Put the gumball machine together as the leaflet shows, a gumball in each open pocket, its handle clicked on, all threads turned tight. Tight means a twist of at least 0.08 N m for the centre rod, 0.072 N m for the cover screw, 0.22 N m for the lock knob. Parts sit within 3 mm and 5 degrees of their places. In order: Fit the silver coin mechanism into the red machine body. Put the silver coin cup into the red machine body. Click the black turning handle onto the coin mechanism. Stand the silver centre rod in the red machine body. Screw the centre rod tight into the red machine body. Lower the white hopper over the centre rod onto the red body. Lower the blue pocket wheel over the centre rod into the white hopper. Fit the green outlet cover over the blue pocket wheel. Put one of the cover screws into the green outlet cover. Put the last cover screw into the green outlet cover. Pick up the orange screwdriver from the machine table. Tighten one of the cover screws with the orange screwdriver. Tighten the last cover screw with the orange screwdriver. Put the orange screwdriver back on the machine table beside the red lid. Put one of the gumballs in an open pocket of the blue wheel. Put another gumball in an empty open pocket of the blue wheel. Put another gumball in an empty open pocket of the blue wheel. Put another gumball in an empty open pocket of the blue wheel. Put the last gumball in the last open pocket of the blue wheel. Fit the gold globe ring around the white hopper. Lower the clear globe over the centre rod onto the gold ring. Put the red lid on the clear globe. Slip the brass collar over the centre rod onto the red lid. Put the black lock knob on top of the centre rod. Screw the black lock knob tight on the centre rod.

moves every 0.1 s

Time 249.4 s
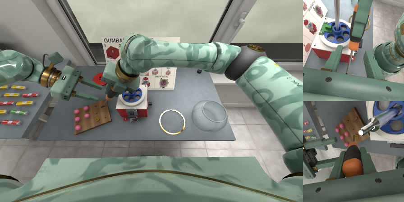C560 R463580307441581501581559499029e568544307 L451579307580560500499501400046e367531249 E500560

L516512499
L517511499
L515511500
L513509500
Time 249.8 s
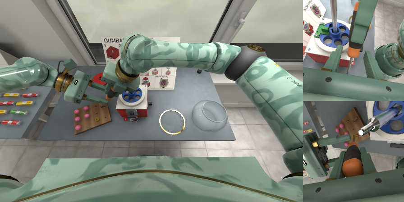C560 R463580307441581501581559499029e567544307 L458584307580560500500501400046e369533254 E500560

L508505499
hold
L500500499
hold
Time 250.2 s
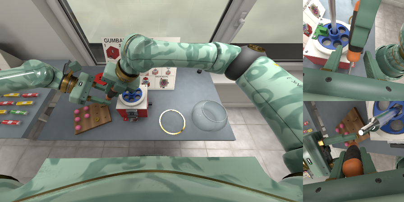C560 R463580307441581501581559499029e568544307 L461586307580560501500501400046e369533256 E500560

L500500500500500500460
L500499500500500500460
L500499500500500500469
hold
hold
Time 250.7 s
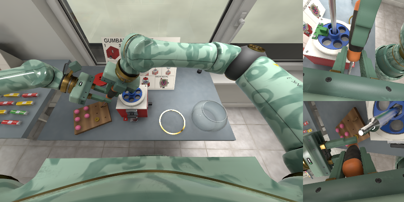C560 R463580307441581501581559499029e568544307 L461586307580560501500501400026e369533256 E500560

hold
R500500499500500500525
hold
hold
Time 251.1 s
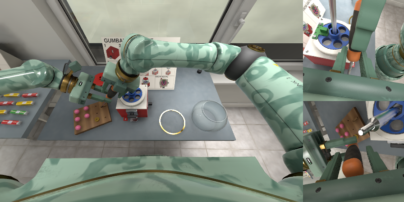C560 R463580307441581501581559499054e567544307 L461586307580560501500501400026e369533256 E500560

hold
R504494500
R512484499
R520474499
R525467499
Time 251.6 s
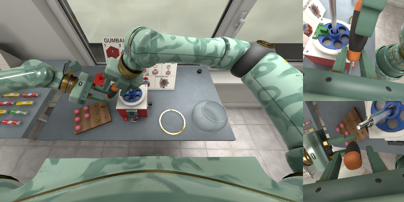C560 R466576306441581501581559499054e572540307 L461586307580560501500501400026e369533256 E500560

R532470503501501498500
R541480508501503494500
R550492513500506491500 L497502501503506500500
R555501517500508490500 L490506504507516500500
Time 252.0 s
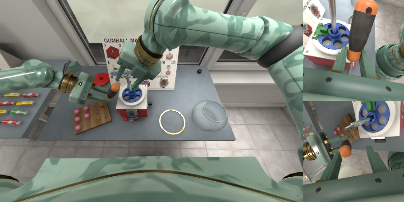C560 R483565310446584504584554496054e585531305 L460586307580560499497502400026e369533256 E500560

R556507519500509489500 L483510508511525500500
R556509520500510488500 L478513510514532500500
R555510520500510487500 L475514511516536500500
R556511520500510487500 L474515512517537500500e516503530
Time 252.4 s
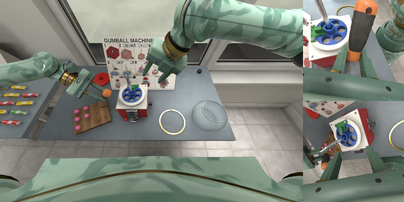C560 R506569318461591511590541484054e599527300 L452591311575562478457521412026e373536265 E500560

R557511520500510487500 L473516513517538501500
R557511520500509488500 L473515513517537501500
R557511520501510488500 L472515513517537500500
R557511520501510487500 L471516514517538500500
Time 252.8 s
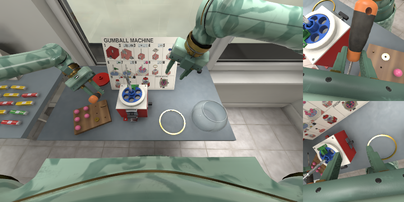C560 R529573326478596516592526472054e610525293 L441597317558570459420538453026e380537276 E500560

R557511520500510487500 L471517516518538501500
R556511520500510488500 L472516517518537501500
R556510519501510488500 L471516517517538501500
R556510518501510487500 L471516517517537501500
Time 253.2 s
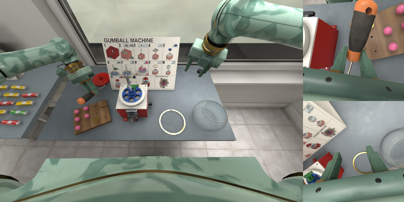C560 R552578334497598518591510459054e617524287 L429604323533582453410543511026e387540283 E500560

R549509517501508489500 L471517518518537500500
R538507513500507491500 L471517520518537500500
R524504507500504494500 L471516521518537501500e501506500
R511501503 L471516522518537501500
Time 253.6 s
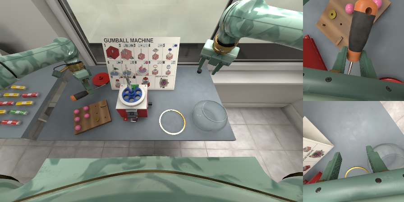C560 R568580339510598517587500451054e619525284 L418611330513591461427535558026e389543284 E500560

L472516523518538500500
L472517524518538500500
L473518524518536500500
L474520523518535500500
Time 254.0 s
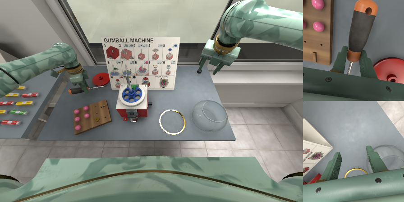C560 R569581340511598518587499450054e620525284 L406619341497599485474513596026e387548281 E500560

L480523518514528501500
L489526510508515501500
L496525504504506501500
L499518501502501500500
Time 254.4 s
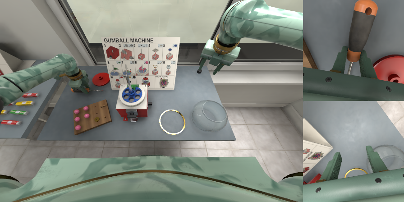C560 R569581340512598518587499450054e620525284 L400629346494600499500501600026e387554278 E500560

L500509500
L500503500
hold
hold
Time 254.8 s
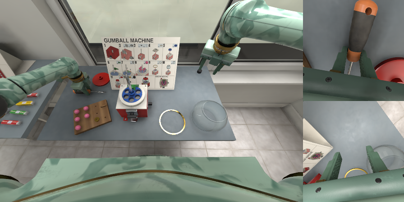C560 R569581340512598518587499450054e620525284 L400632346494600500500500600026e388555279 E500560

hold
L500499500500500500518
hold
hold
L500499499
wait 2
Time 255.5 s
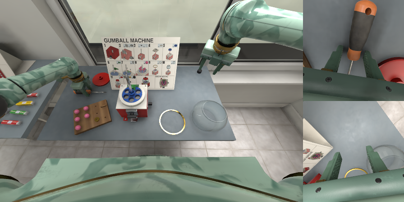C560 R569581340512598518587499450054e620525284 L400632346494600500500500600044e388555279 E500560

hold
hold
L500489500
L500479500
L500473500
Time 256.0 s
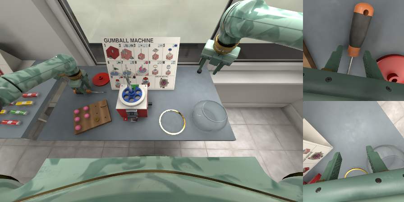C560 R569581340512598518587499450054e620525284 L400628346494600500500500600044e386553278 E500560

L501473496500501500500
L499474482500505500500
L498477466500510500500
L497484453500513500500e472483463
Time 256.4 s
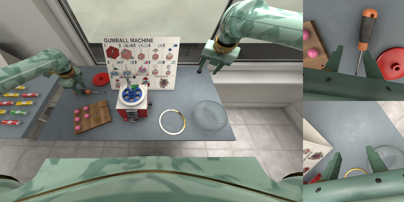C560 R569581340511598518587499450054e620525284 L400616337494600502509499600044e379548271 E500560

L497492445499515500500
L497500443499516500500
L497505445499516500500
L497507455499513500500
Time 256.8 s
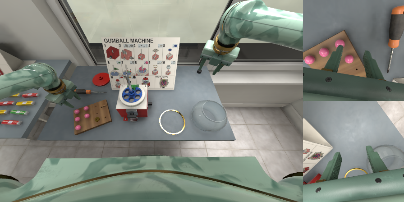C560 R569581340511598518587499450054e620525285 L398617315493600503531499595044e370542254 E500560

L498506467499509500500
L500504482499505500500
hold
hold
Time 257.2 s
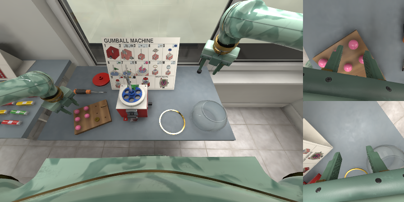C560 R569581340512598518587499450054e620525285 L398618309493600503536500593044e367540248 E500560

hold
L499510499500500499500
L499520499
L500523499
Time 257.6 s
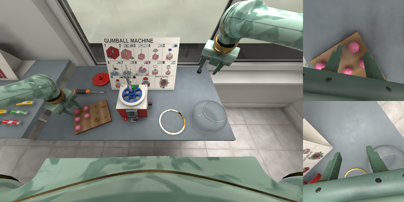C560 R569581340512598518587499450054e620525285 L398624309494600503536500593044e368542248 E500560

L500519500
L500511500
L500503499
hold
